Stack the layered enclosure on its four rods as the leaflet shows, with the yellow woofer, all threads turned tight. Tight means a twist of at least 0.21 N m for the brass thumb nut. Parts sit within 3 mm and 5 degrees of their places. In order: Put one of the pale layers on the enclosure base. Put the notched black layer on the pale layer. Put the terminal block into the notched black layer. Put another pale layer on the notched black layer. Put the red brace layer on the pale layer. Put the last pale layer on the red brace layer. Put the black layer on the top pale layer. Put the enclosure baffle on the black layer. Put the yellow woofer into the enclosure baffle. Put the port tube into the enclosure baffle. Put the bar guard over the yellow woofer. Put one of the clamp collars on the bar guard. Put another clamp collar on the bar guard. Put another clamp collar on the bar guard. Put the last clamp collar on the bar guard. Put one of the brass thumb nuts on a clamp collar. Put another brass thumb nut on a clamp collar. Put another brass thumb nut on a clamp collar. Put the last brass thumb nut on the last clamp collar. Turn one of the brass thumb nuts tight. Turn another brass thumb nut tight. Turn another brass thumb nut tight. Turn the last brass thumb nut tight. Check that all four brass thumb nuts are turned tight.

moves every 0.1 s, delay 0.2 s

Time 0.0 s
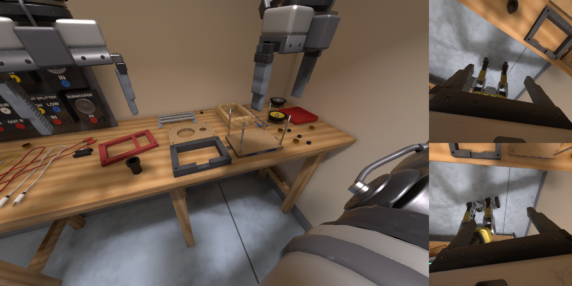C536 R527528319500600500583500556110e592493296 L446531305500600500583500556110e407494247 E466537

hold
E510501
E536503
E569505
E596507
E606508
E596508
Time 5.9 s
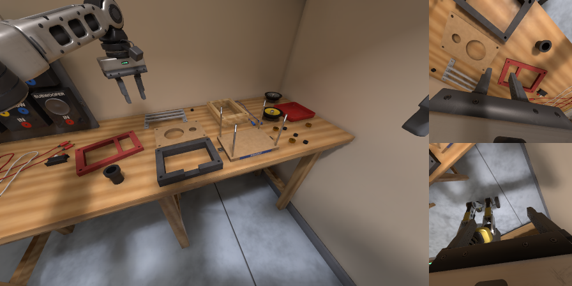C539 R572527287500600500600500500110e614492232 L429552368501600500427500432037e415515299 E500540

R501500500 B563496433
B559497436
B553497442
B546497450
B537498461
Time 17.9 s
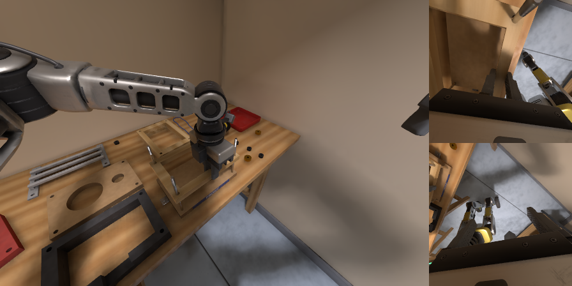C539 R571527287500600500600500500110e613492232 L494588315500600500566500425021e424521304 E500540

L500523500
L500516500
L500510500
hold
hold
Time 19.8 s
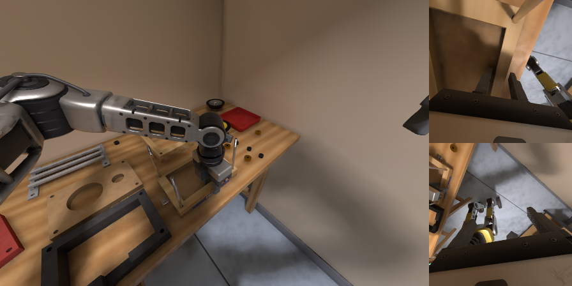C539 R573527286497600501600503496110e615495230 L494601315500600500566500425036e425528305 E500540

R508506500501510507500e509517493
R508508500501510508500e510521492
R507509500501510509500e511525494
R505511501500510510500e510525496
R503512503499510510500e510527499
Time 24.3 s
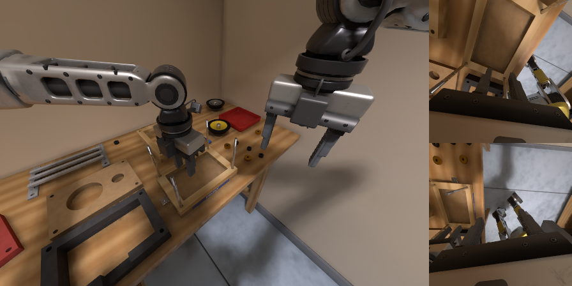C539 R529550300500600500584500445070e596502283 L470574313500600500584500445036e398513290 E500540

R442502519500523500500 L441470496499480501500e462500459
R439502519501524500500 L440475499499480500500e466505459
R438502519501524500500 L438481502500479500500e471510461
R438502520501524501500 L435486506500478501500e476512464
R441503519500523501500 L434490509499478501500
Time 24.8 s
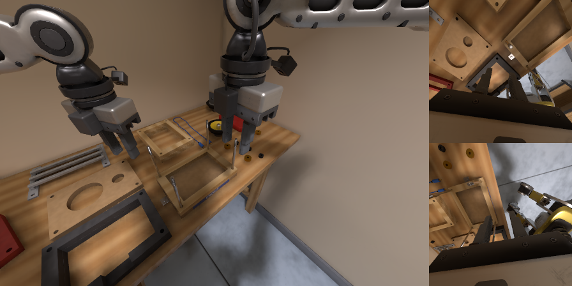C539 R500551309501600500556499417038e566496295 L438558310501600500598499480036e378514267 E500540

R446502518500521501500 L435492510499478501500
R459501514501516501500 L436493509500478501500
R474501508501511500500 L440493509500479501500
R489500504 L455495507500484501500
R497500502500501501500 L471497505500490501500
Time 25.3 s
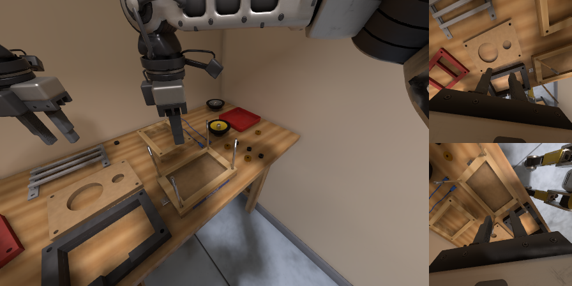C539 R473552318500600500523500403038e540497296 L403553315501600500598499522036e370521254 E500540

L486498503
hold
hold
hold
B500500504
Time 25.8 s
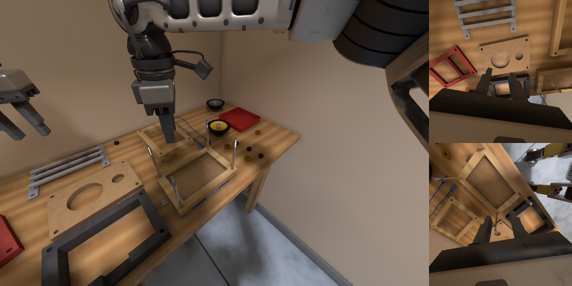C539 R471553319500600500520500402038e539498296 L392551316500600500594500534036e370522253 E500540

B500500514
B500500528
L499501499 B500500541
R499500499 B500500553
L499500499500499500500 B500500563
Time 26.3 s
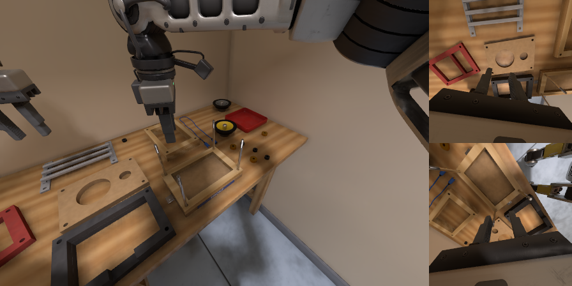C539 R471553319499600500520500402038e539497296 L392551316500600500594500534036e370522253 E500540

B500500569
R499500500 B499500572
B499500572
L500500499 B500500569
B501500562
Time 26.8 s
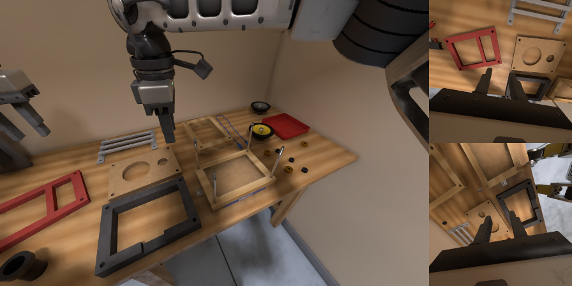C539 R470553319500600500520500402038e539498296 L392551316500600500594500535036e370522252 E500540

L500500501 B500500553
B500500541
L501500500 B500500528
R501500500 B500500513
R502500501 L502500502500501500500
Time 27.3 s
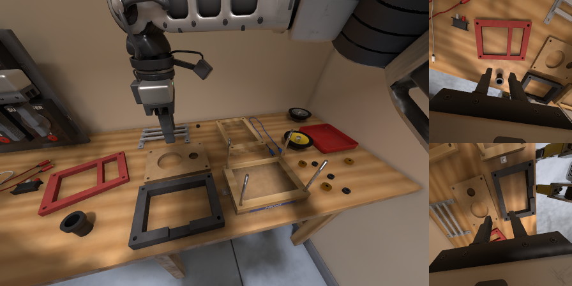C539 R470553319500600500520500402038e539498296 L392551316500600500594500535036e370522253 E500540

hold
hold
hold
R500507500
R500516500
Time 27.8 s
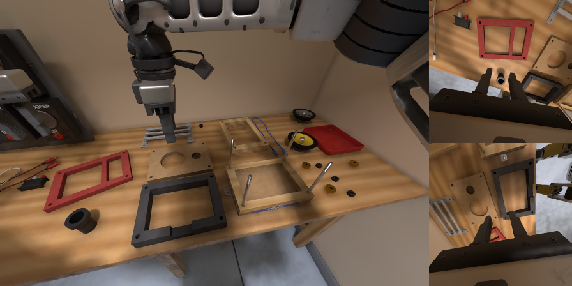C539 R471552319500600500520500402038e540497296 L393551316500600500594500534036e370522253 E500540

R500529501
R500541501
R500548501
R499548500
R499542500
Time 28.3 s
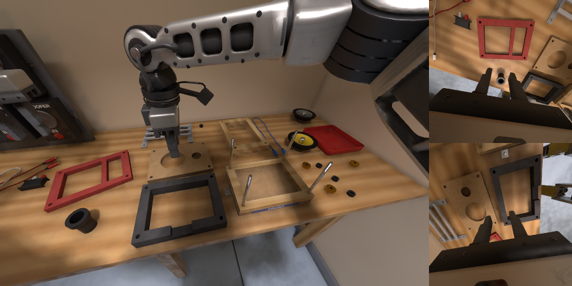C539 R471570319500600500520500402038e540505300 L392551316500600500594500534036e370522253 E500540

R500534500
R500523500
R500513500
hold
R500501500
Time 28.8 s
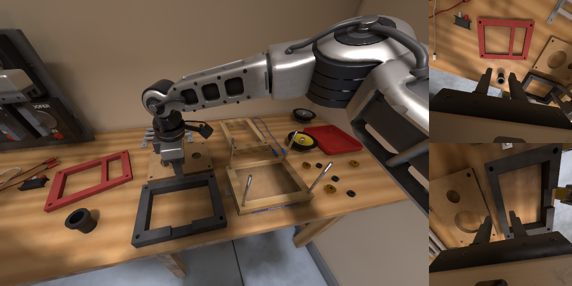C539 R470586319500600500520500402038e538512302 L392551316500600500594500534036e370522253 E500540

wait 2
R500504500
R500510499
R500517499
R500522500e495507501
R500524500e495508501
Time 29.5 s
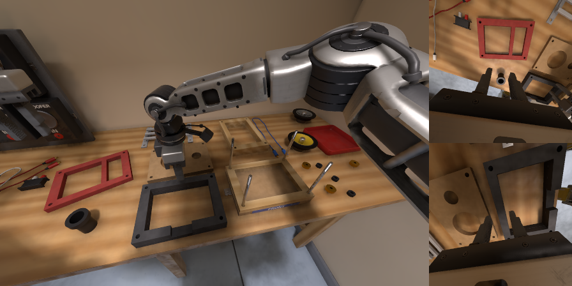C539 R470590319500600500520500402038e538515303 L392551316500600500594500534036e370522253 E500540

R499522500e496512502
R500517500
R500511500
R500505500
hold
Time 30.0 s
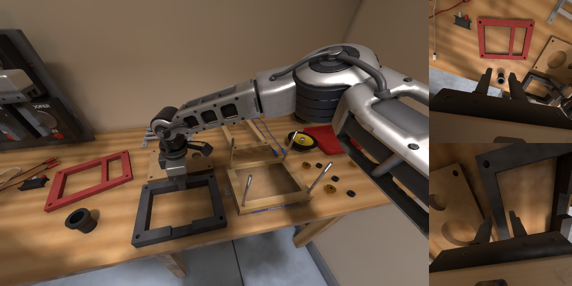C539 R470601319500600500520500402038e536520304 L392551316500600500594500534036e370522253 E500540

hold
R500500500500500500462
hold
hold
hold
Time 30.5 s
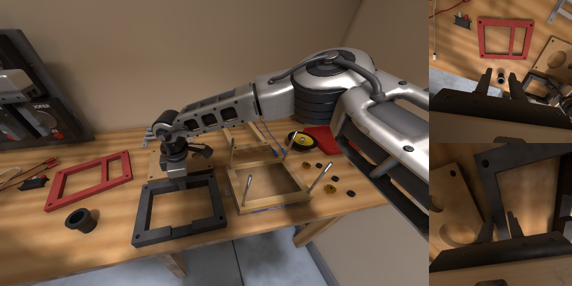C539 R470601319500600500520500402021e536520304 L392551316500600500594500534036e370522253 E500540

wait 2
R500491500
R500480500
R500464500
R501451500
R500443500
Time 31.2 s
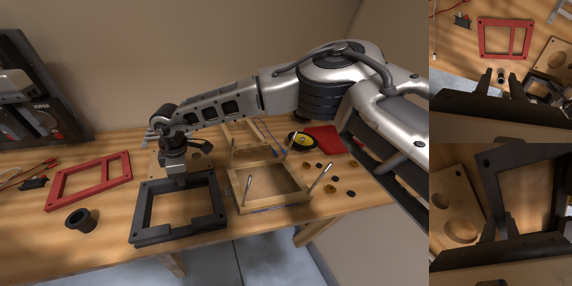C539 R470593319500600500520500402022e537516303 L392551316500600500594500534036e370522253 E500540

R502442500
R510447502
R520455504e519476492
R535466507
R548475510
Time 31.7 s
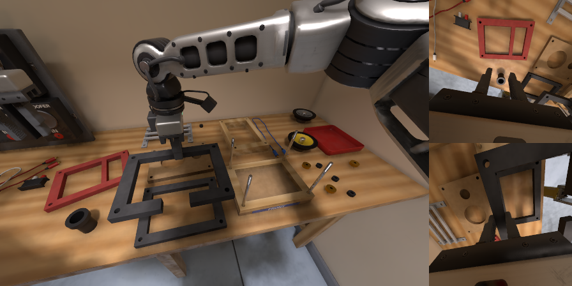C539 R475564320499600500520500402022e544502299 L392551316500600500594500534036e370522253 E500540

R558481512
R562484513500501500500
R563486513
R562487513e546500485
R556489512499501499500e539501484
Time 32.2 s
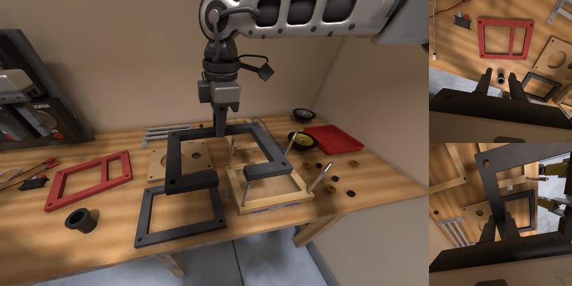C539 R506553326499600501520501402022e571498295 L392551316500600500594500534036e370522253 E500540

R548493510e531503487
R533499507
R519505504
R507507502
R501507501
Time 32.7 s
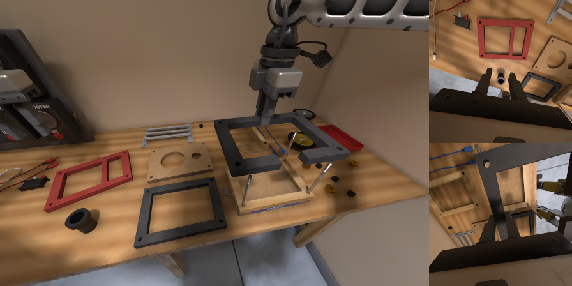C539 R528551331500600500519500402022e587500289 L392551316500600500594500534036e370522253 E500540

R500505500
R500503499
hold
R500500500
hold
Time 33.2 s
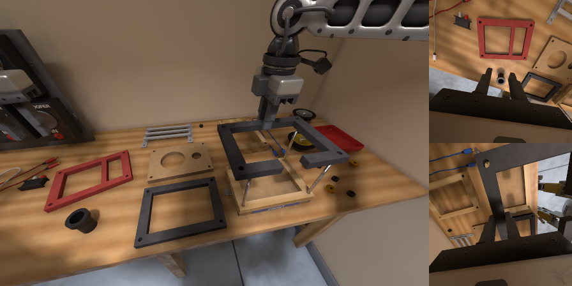C539 R528554331500600500519500402022e587501289 L392552316500600500594500534036e370522253 E500540

R500500500
R500500500
R503502502
R507506505
R512511510
R516515514
R515516513
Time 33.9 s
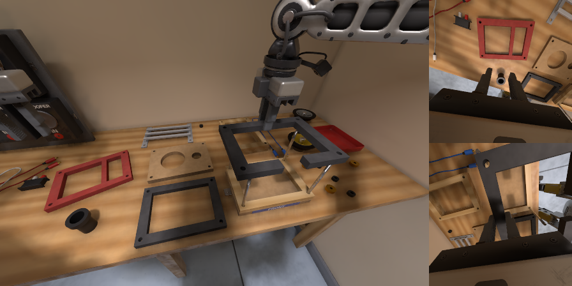C539 R530556333500600500519500402022e589503289 L392552316500600500594500534036e370522253 E500540

R511515509
R506512505
R502510501
R500507500
R499505500
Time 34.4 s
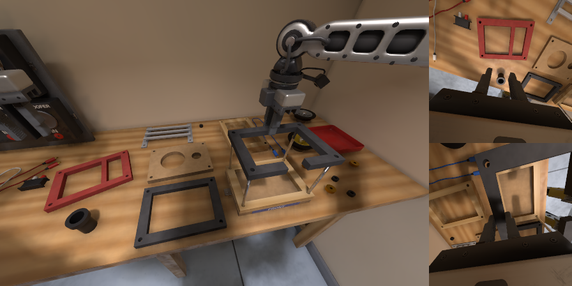C539 R536564338500600500519500402022e591507290 L392551316500600500594500534036e370522253 E500540

hold
hold
hold
R500502499
R500506499
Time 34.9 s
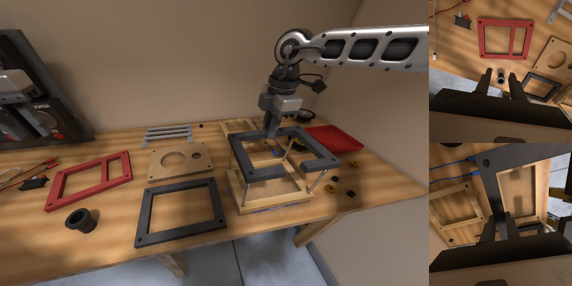C539 R536566338500600500519500402022e591508290 L392551316500600500594500534036e370522253 E500540

R501512500
R501515500
R500513500
R500509500e500501500
R500506500e500499499
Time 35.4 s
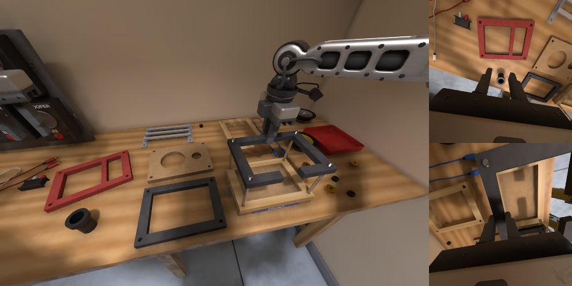C539 R536572338500600500519500402022e591511291 L392551316500600500594500534036e370522253 E500540

R500502500
hold
hold
R499503500
R500507500
R500514499
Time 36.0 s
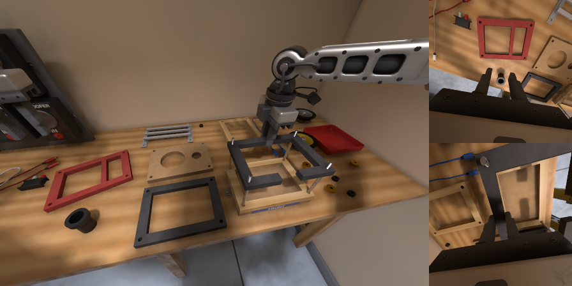C539 R536573338500600500519500402022e591510291 L392551316500600500594500534036e370522253 E500540

R500519499
R500524500
R500525500
R500525500
R500525500
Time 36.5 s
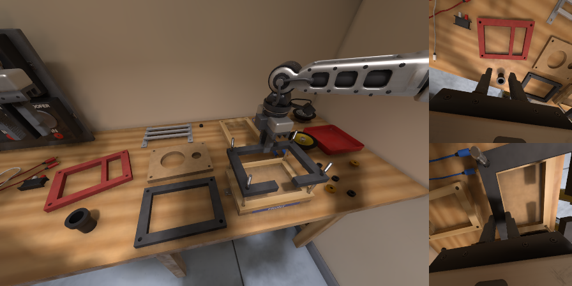C539 R536583338500600500519500402022e591515293 L392551316500600500594500534036e370522253 E500540

R500523500
R500519500
R500513500
R500507499
R500502500
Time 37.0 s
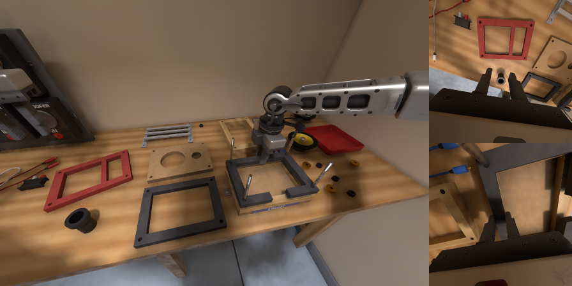C539 R536596338500600500519500402022e590521295 L392551316500600500594500534036e370522253 E500540

hold
hold
R500501500500500500515
hold
hold
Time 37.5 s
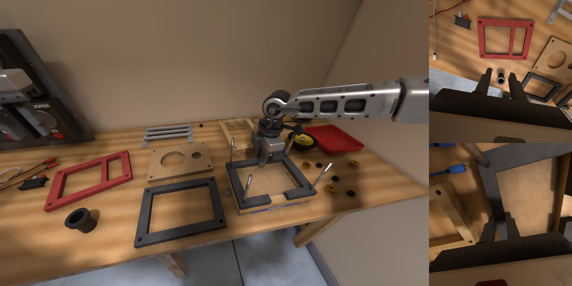C539 R536597338500600500519501402022e590521295 L392551316500600500594500534036e370522253 E500540

hold
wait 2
R500493499e501493498 L493504501500494500525
R501484498 L485510502500487500500
R501471494500499500500 L472519503500475500500
R502461488 L460527505500465500500
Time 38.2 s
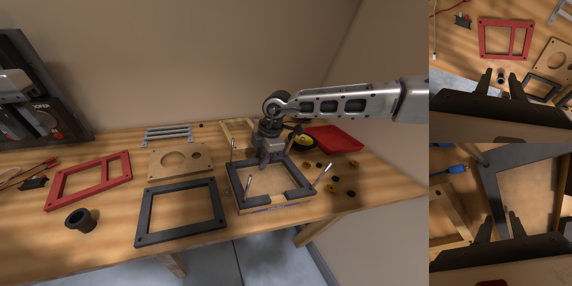C539 R536596337500600500519501402037e590520294 L391552317500600500593500537047e370522252 E500540

R504455480500497500500 L453531506500460500500
R506453472499496500500 L451532506500458500500
R507453466499495500500e517479477 L450533506501456500500
R507455463499494500500e517480475 L451533506501456501500
R507457462499495499500 L453533506500459501500
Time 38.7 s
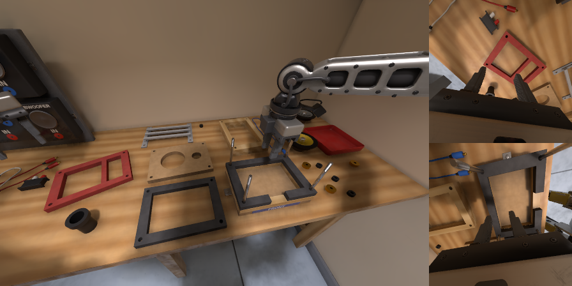C539 R538573327499600500524501403037e599509284 L368568320501600500545500589061e368528249 E500540

R507461466499495499500 L458533506500464501500
R505472475500496500500 L468532505501472501500
R503483484 L479529503501481500500
R502492493499499500500 L489521502500490500500
L496514502
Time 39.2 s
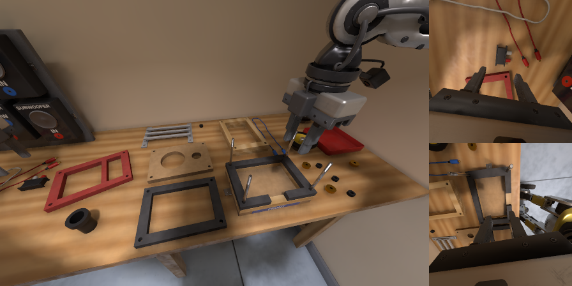C539 R542553310500600501532501405037e605503274 L346586322500600500480500598061e369530254 E500540

R500500500
L500502500501500500500
hold
hold
hold
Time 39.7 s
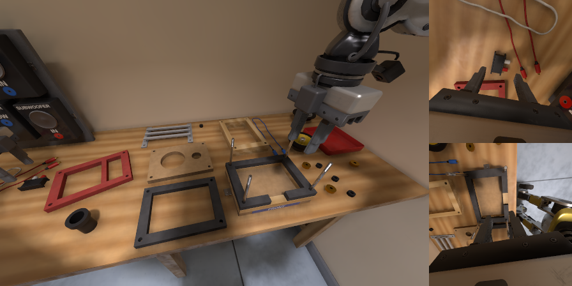C539 R542552309500600500533500405037e605503274 L344591322500600500475500597061e369531255 E500540

hold
L501499500
L501499501
hold
hold
hold
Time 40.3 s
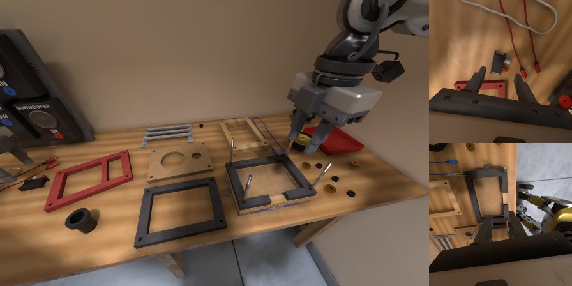C539 R542552309500600500533500405037e605503274 L344591323500600500475500597061e370531255 E500540

L500505500
L500511500e501499502
L500518501
L499522501
L500525500
L500523500
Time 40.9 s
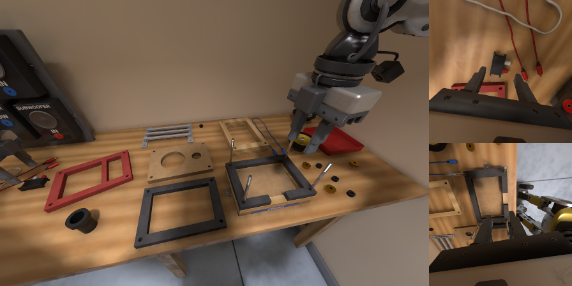C539 R542552309500600500533500405037e605503274 L344597323500600500475500597061e370532256 E500540

L500517500
L500511500
L500505500
hold
hold
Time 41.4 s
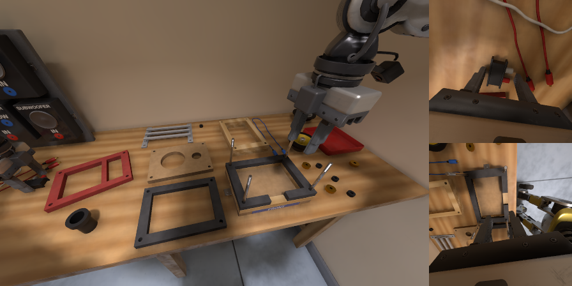C539 R542552309500600500533500405037e605503274 L344607323500600500475500597061e370535258 E500540

L500500500500500500460
L500500500500500500460
L500500500500500500460
L500500500500500500490
L500500500500500500490
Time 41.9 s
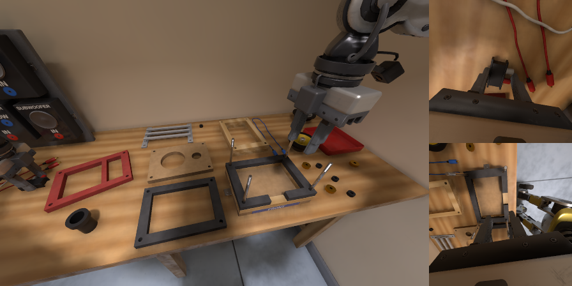C539 R542552309500600500533500405037e605503274 L344607323500600500475500597046e370535258 E500540

L500500500500500500490
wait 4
R508500501500503500500 L500493500
R518500503500508500500 L502484500500501501500
R533500505500514500500 L510473499500505501500
R546500506500519500500e521513475 L520467499500510500500
R555500508500522500500e522515472 L534469498499517500500
R558500509500524500500e520517473 L546474497499523500500
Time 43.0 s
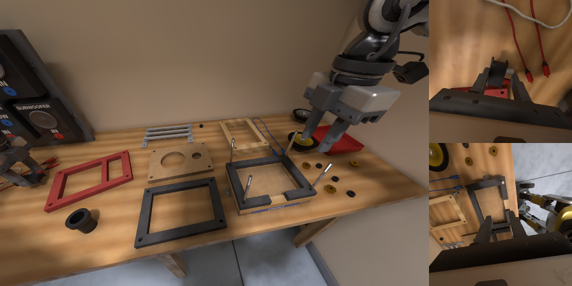C539 R556552311499600500513500401037e612507267 L348596323499600501482499598046e369532254 E500540

R560500509500525499500 L554479496500528499500
R559500508500524499500 L558483495500530499500
R556500508500523499500 L560484496499531499500e501494499
R552500508500521499500 L561484496499531500500
R538500506500516500500 L561484496499531500500
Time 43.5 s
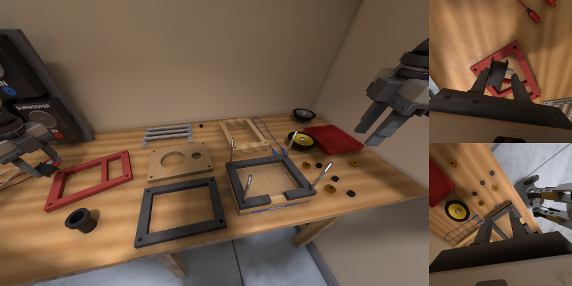C539 R587552316499600500469500405037e621516255 L377585321499600500534500594046e368530249 E500540

R523500503500510500500 L561484495499531499500
R511500502 L561484496500531499500
R503500501500501499500 L560484496500531499500e510486524
L560483496499531499500
L560483496499530500500
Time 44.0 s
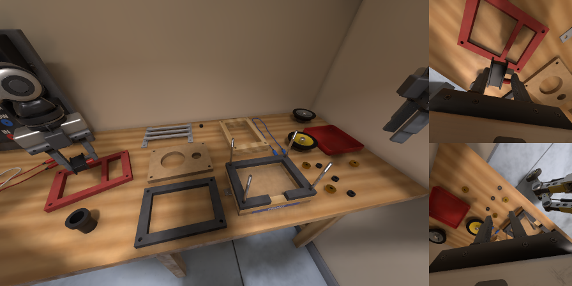C539 R599552317499600500453500412037e622519252 L411576318499600501580500559046e371525258 E500540

L561484496500530500500
L561484496500531499500
L560483496499531499500e529481535
L560483496499530499500e535480535
L560483496500530500500e538483534
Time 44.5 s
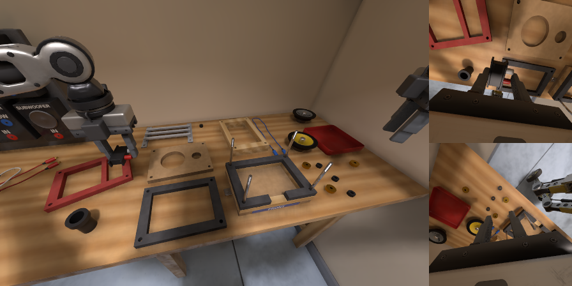C539 R599552317500600500453500412037e622519252 L444566316499600500600501505046e384516277 E500540

L560483496500531500500e542485532
L560484496500531499500e546486529
L560484496500530499500e548488525
L557484496500529499500
L552485496500527500500
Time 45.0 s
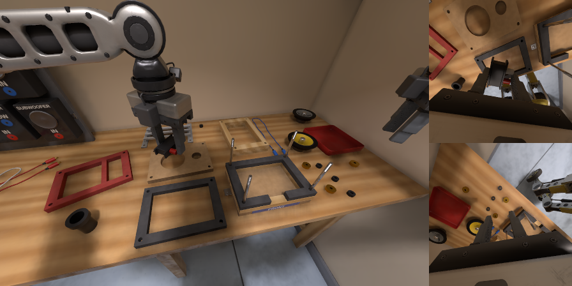C539 R599552317500600500453500412037e622519252 L477557314499600500586500449046e408508294 E500540

L539489497500520500500
L524494498501512499500
L511497499501505499500
hold
hold
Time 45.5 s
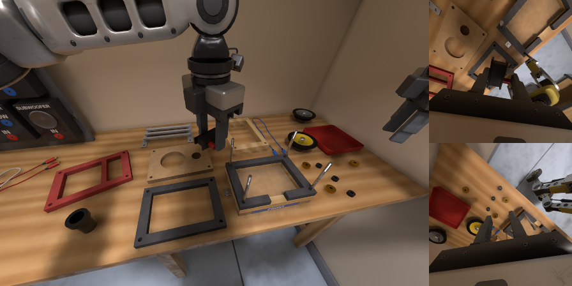C539 R599552317500600500453500412037e622519252 L495552312500600500565500424046e425506299 E500540

hold
hold
hold
L499501500
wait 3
B500500496
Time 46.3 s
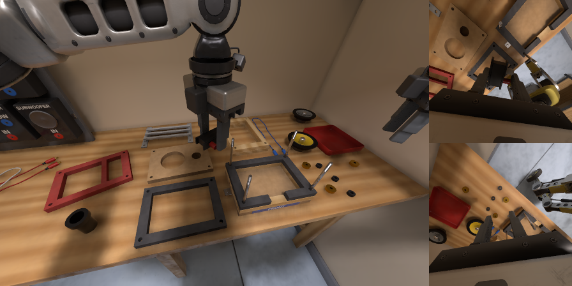C539 R599552317500600500453500412037e622519252 L495552312500600500565500424046e424506299 E500540

B500500486
B500500472
R501500499 L501499500 B500500458
B500500446
R501500499 L501500500500501500500 B500500437
B500500431
